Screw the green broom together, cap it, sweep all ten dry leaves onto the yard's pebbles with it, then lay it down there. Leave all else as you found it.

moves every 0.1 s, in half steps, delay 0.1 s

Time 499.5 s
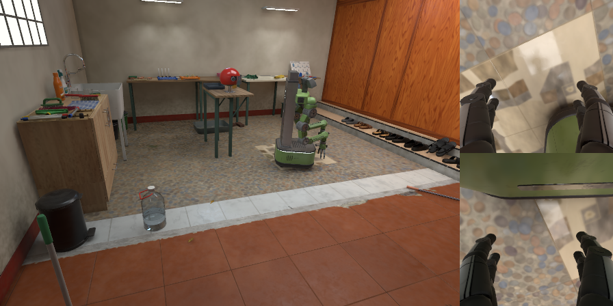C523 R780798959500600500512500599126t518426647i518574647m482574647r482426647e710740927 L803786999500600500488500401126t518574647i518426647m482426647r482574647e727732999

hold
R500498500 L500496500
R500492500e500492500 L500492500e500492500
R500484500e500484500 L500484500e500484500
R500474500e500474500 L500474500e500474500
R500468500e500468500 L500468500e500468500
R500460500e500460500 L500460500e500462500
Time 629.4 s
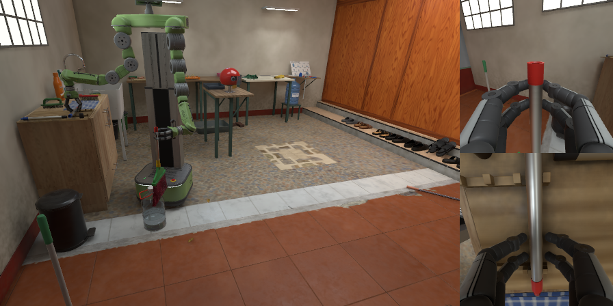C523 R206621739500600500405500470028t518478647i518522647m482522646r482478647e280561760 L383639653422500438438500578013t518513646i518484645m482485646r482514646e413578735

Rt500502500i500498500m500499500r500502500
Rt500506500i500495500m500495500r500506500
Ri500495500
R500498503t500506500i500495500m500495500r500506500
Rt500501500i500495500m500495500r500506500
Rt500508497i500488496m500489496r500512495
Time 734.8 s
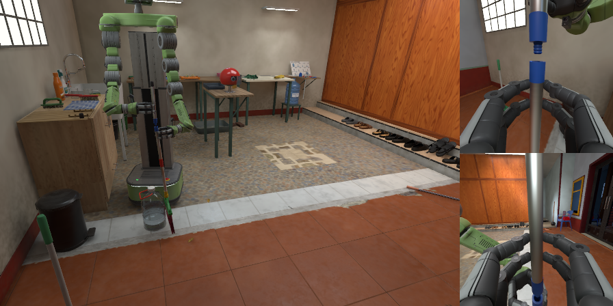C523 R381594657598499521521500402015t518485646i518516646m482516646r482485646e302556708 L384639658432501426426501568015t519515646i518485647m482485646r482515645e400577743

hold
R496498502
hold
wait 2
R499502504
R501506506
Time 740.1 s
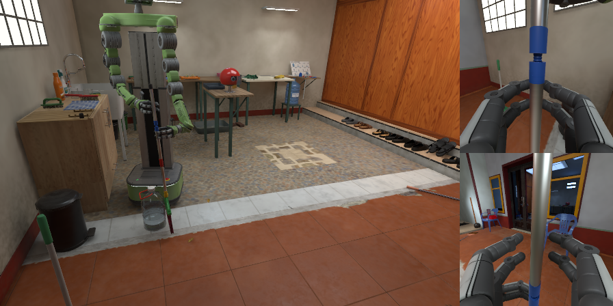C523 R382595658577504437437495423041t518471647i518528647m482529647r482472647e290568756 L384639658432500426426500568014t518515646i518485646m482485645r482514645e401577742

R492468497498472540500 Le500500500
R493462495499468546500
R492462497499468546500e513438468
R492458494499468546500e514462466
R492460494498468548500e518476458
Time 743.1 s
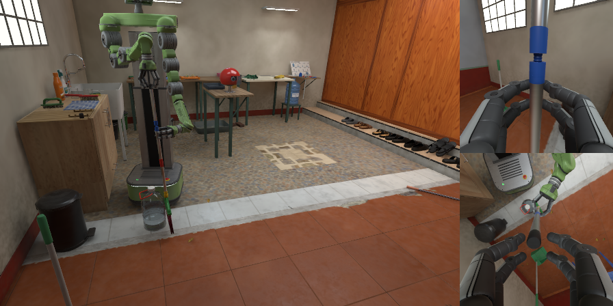C523 R381559652500600500600500490033t518476646i518525646m482524647r482475647e331518709 L384639658432500426426500568014t518515646i518485646m482485645r482514646e400577743

R513496509500376500500t500501500i500499500m500501500r500501500e511494498
R512498514500378500500t500498501m500504501e509494501
R511498515500378500500t500495502i500507502m500507502e508500503
R507498517500376500500t500498501m500503501r500497501e505500506
R504498518498376499500e503502510
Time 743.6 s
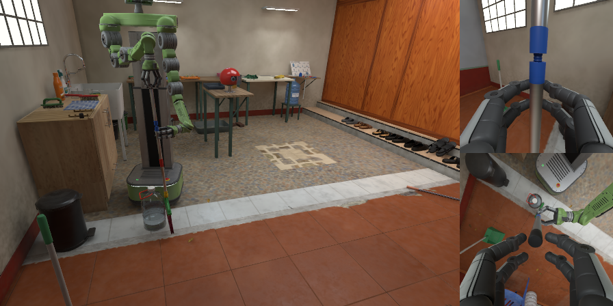C523 R385559654500600500554500584030t518477647i518523646m482523646r482478646e334518709 L384639658432500426426500568014t518515646i518485646m482485645r482514646e401577742

R500498520498378499500e499504512
R496498522500378500500e497504510
R494498523499376502500e496504512
R490500520500376500500e493504513
R486498517500378500500e490504510 Le498504503
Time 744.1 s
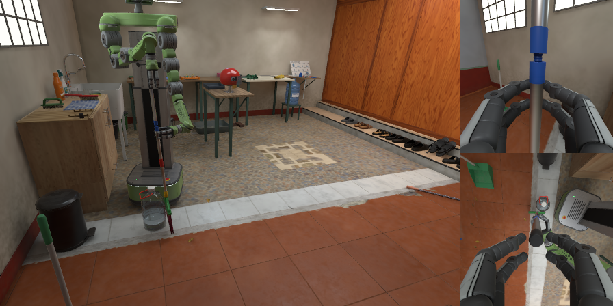C523 R385559659500600499451501587031t518476647i518524647m482524647r482477647e333519712 L384639658432500426426500568014t518515646i518485646m482485645r482514646e401577742

R481498513500378500500e490506507
R479498512499378502500e491510506
R480498508500384500500
R487498505500426500500
R493500503500470500500
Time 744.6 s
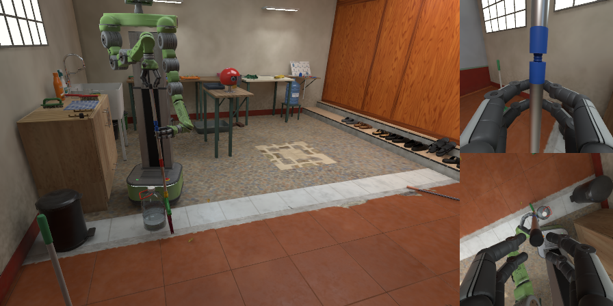C523 R381559661500600500400500502031t518476647i518524647m482524647r482477647e330521714 L384639658432500426426500568014t518515646i518485646m482485645r482514646e400577743

hold
hold
Rt500503500i500497500m500497500r500503500
Rt500506500i500492500m500492500r500505500
Ri500490500m500493500r500505500
Rt500506500i500495500m500495500r500505500
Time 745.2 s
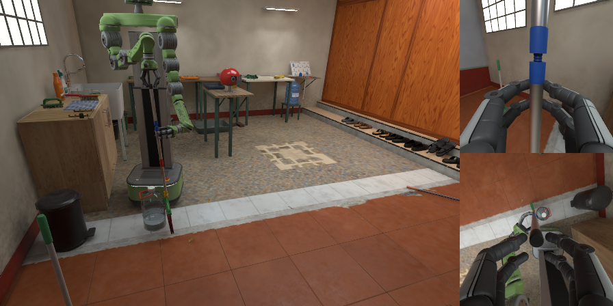C523 R381559661500600500400500496026t518479647i518521647m482521647r482479647e330522714 L384639658432500426426500568014t518515646i518485646m482485645r482514646e400577743

Rt500505500i500499500m500495500r500505500
Rt500505498i500492497m500493498r500507498
Rt500514494i500477490m500481491r500519491
Rt500520490i500467483m500473485r500527485
R498498503500508500500t500518491i500471486m500482490r500518490
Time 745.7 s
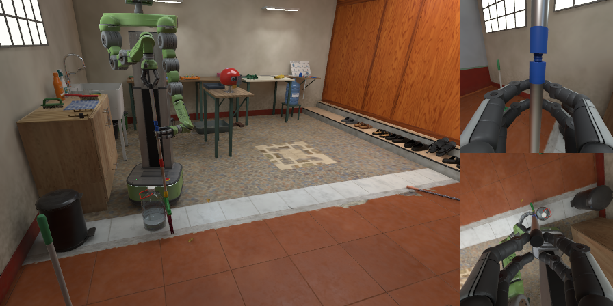C523 R381559661500600500400500496017t518484647i518517647m482508644r482491644e330522714 L384639658432500426426500568014t518515646i518485646m482485645r482514646e400577743

R504498501500546500500t500518492i500473487m500486493r500514493
R512498501500590500500i500474488m500487494r500513494
R514498498500614500500t500516493i500475489m500488495r500512495
R513498495500618500500 Lr500469483
R510498490498620499500i500476490m500489495r500511495e510482490
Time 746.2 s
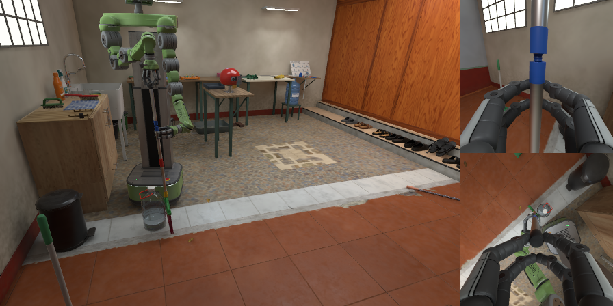C523 R383559661500600500412500547015t518484646i518516646m482505642r482494643e331518714 L384639658432500426426500568014t518515646i518485646m482485645r482514646e400577743

R507498487498620499500t501515494i500477490m500490495e509496487
R503498485498620499500t501514494r500510495e509502484
R500498486498620499500i500479491m500491496r500509496e509500484 Le505496493
R496498485498620499500t500514494i500480492m500492496r500508496e505496486
R493498485498620499500e502496487
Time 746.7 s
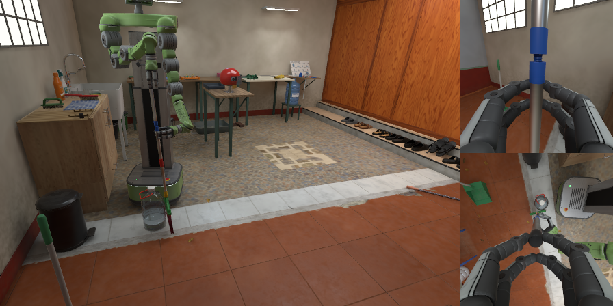C523 R385560657500600500498500600016t518484647i518516646m482505643r482494643e333516711 L384639658432500426426500568014t518515646i518485646m482485645r482514645e400578743

R489500487500620500500m500493497r500508497e499498487
R485498490500620500500t500513495i500481493e497502490
R483498490498620499500r500507497e493500493
R480498493498618499500i500482493e491502496
R480498498500618500500i500483494m500494497r500506497e491502499
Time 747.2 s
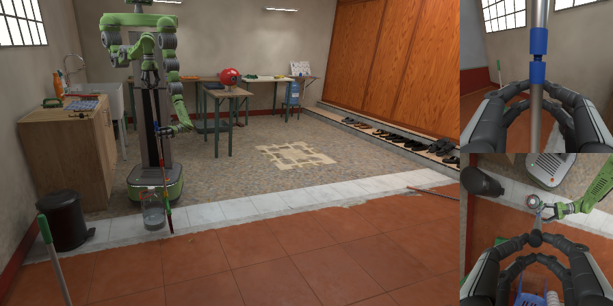C523 R383560653500600500586500551016t518483647i518515646m482505643r482494643e332515709 L384639658432500426426500568014t518515646i518485646m482485645r482514645e400577743

R479500502500620500500t500512495i500484494m500495497e490506500
R478500506500620500500m500495498r500505498e489504505
R480500510500620500500i500485494m500496498e488504506
R482498514500620500500m500495498e490504507
R484498516500620500500e491506509
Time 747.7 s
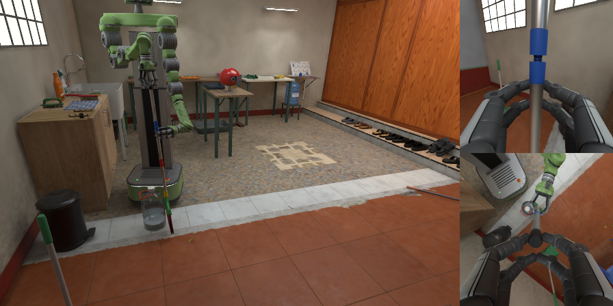C523 R378560653500600500587500450016t518483647i518515646m482506643r482493643e329516710 L384639658432500426426500568014t518515646i518485646m482485645r482514645e400577743

R487498518500620500500e492502511
R492500519500620500500e495500511
R495500521500620500500e497502510
R499500522500620500500e499506509
R503500520500620500500e501504508
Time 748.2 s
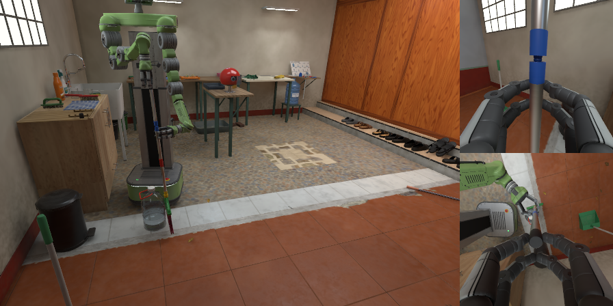C523 R376560657500600500499500400016t518484647i518516646m482506643r482493643e327517713 L384639658432500426426500568014t518515646i518485646m482485645r482514645e401577742

R506500519500620500500t501512495i499483494m500494497r500506497e503496507 Lt501475488
R508500516500620500500e505494506
R510500514500612500500e507490505
R506500509500572500500i499482493 Le498504503
R501498506500530500500t500512495i499481493m500493497
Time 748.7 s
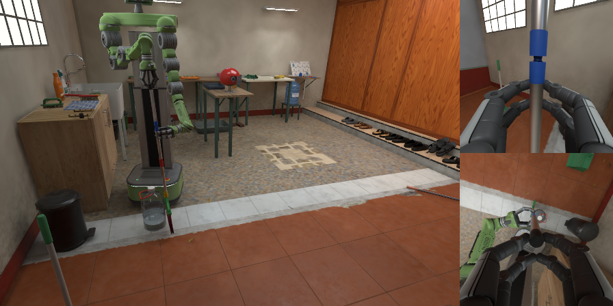C523 R378560660500600500413500451016t518484646i518516647m482506643r482494643e328517716 L384639658432500426426500568014t519515646i518486646m482485645r482514645e401576742

Ri499481493
Ri499481493
hold
Rt500509497i499486495m500495498r500505498
Rt500503499i500495498m500498499r500502499
Rt500499500i500501500m500501500r500499500
Rt500499500i500501500m500501500r500499500
Rt500498500i500501500m500502500r500498500
Rt500498500i500502500m500502500r500498500
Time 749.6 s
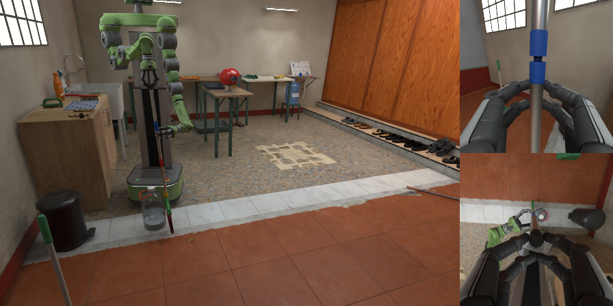C523 R379560661500600500407500462020t518482647i518518647m482507643r482492644e328516716 L384639658432500426426500568014t519515646i518486646m482485645r482514645e400577743

Rt500495500i500505500m500508501r500492501
Rt500495500i500506500m500512502r500489502
Ri500504499m500512502r500489502
Rm500509502r500492502
Rr500495501
Rm500503501
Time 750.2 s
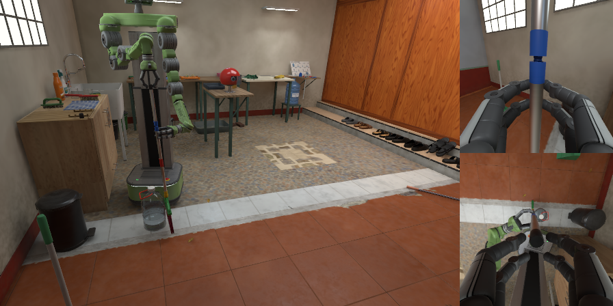C523 R379560661500600500407500462031t518476647i518524647m482520646r482480646e328516716 L384639658432500426426500568014t519515646i518486646m482485645r482514645e400577743

R496498502498492499500
R491498499498452499500
R486498495500408500500
R485500490502384501500e502524484
R488498486500380500500e502520484 Le501498498
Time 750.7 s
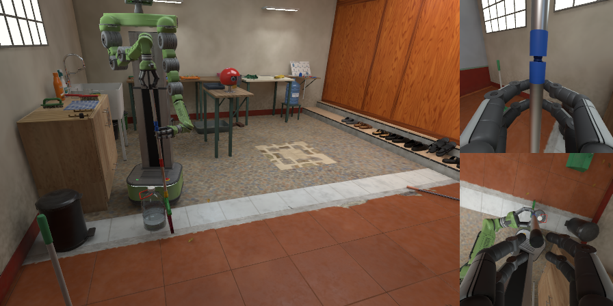C523 R378560660500600500424500435032t518476647i518524646m482523647r482477646e327518716 L384639658432500426426500568014t519515646i518486646m482485645r482514645e400577743

R490498486500378500500e503508485
R493498485500378500500e503502485
R499500484500378500500e507500483
R503498485500378500500e509498484
R507498487500378500500e510494485
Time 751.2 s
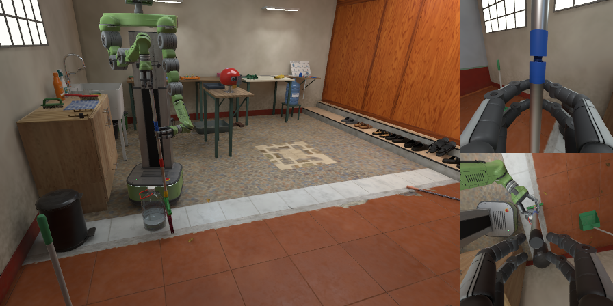C523 R376560656500600500521500402032t518476647i518524646m482523647r482477646e328520712 L384639658432500426426500568014t519515646i518486646m482485645r482514645e400577743

R508498489500378500500e512494487
R511498491498378499500e511494488
R513498495498378499500e513498489
R514498500500378500500e513498492 Le505494493
R515496503499378502500e515496493
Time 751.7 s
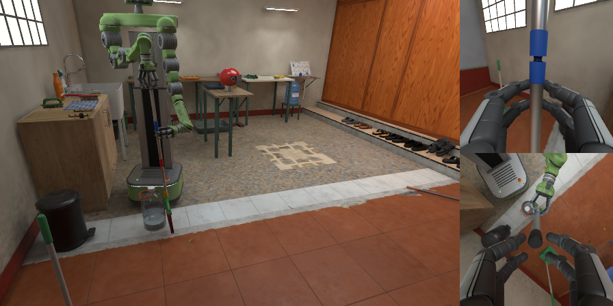C523 R380561652500600500596500472032t518476647i518524646m482523647r482477646e331519709 L384639658432500426426500568014t519515646i518486646m482485645r482514645e400578743

R514498508500378500500e511496498
R515498510500378500500e510498500
R512498514500378500500e508502503
R510496517498378499500e507504505
R506498519500378500500e501504508
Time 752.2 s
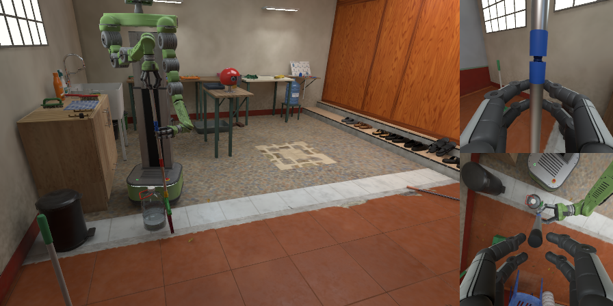C523 R384560653500600500570500572032t518476647i518524646m482523647r482477646e334519709 L384639658432500426426500568014t519515646i518486646m482485645r482514645e400577743

R502498521500378500500e500500510
R496500522500378500500e496500512
R495498521500378500500e493502513
R490498520500378500500e495504511
R487498518500378500500e492506511
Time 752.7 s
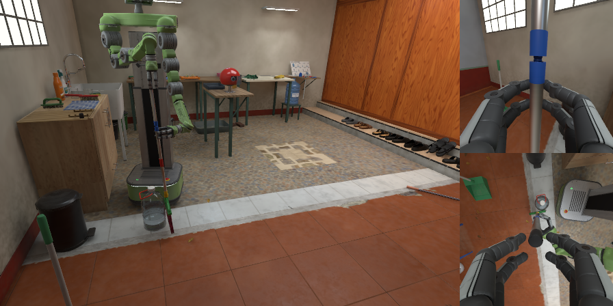C523 R385560658500600500470500595032t518476647i518524646m482523647r482477646e333519712 L384639658432500426426500568014t519515646i518486646m482485645r482514645e400577742

R484500516500378500500e490508510
R482498512500378500500
R480498508500380500500 Lt499475487i501539475m501534480
R481498506499388502500
R487500505499426502500
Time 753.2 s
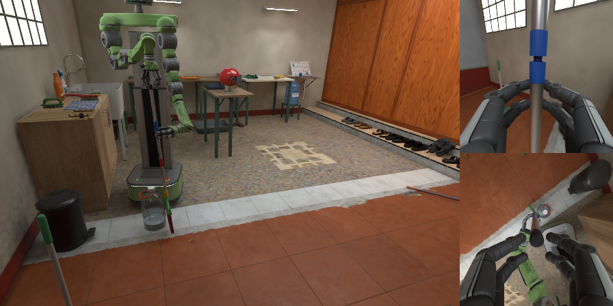C523 R381560661500600500402500518032t518476647i518524646m482523647r482477646e330522714 L384639658432500426426500568014t519515646i518486646m482485645r482514645e401577742

R493498503500470500500
hold
hold
R496498502
R494496501t500504500i500498500m500497500r500502500
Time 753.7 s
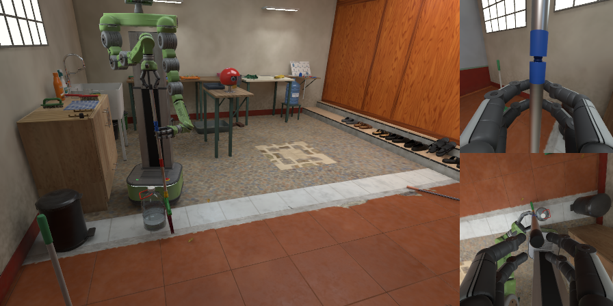C523 R380560661500600500401500485032t518476647i518524646m482523647r482477646e330524714 L384639658432500426426500568014t518515646i518486646m482485645r482514645e401577742

Rt500506500i500492500m500495500r500508500
Rt500506500i500490500r500509500
Rt500506500i500495500m500495500r500504500
Rt500503500i500495500m500495500r500504500
Rt500501499i500501500m500495500
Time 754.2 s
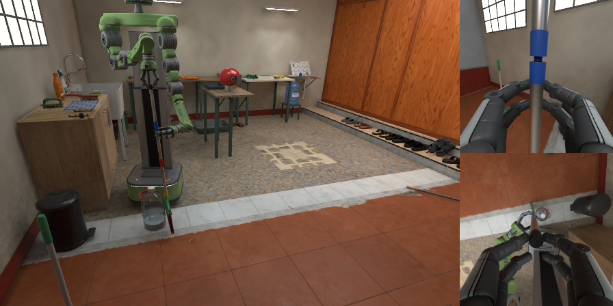C523 R380560661500600500401500486019t518482647i518517647m482517647r482484646e330524714 L384639658432500426426500568014t518515646i518486646m482485645r482514645e401577742

Rt500510495i500485494m500488495r500513495
Rt500519492i500474488m500478489r500523489
R498498503500508500500t500522490i500470484m500477486r500524486
R505498503500546500500t500520491i500472486m500484491r500516491
R512498501500590500500t500519492i500473487m500485493r500515492
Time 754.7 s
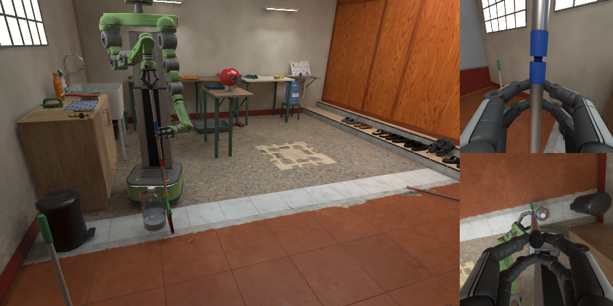C523 R380560661500600500400500491015t518485646i518516646m482506642r482496642e330524714 L384639658432500426426500568014t518515646i518486646m482485645r482514645e401577742

R514498498498614499500t500516494i500477490m500490496r500511495
R513498495498618499500t500516493i500476489m500488494r500512494
R512498494500618500500m500488494
R510498490500620500500t501516493i500477490m500489495r500511495e510480490
R505498486498620499500t501515494i500479491m500490496r500510496e509494487
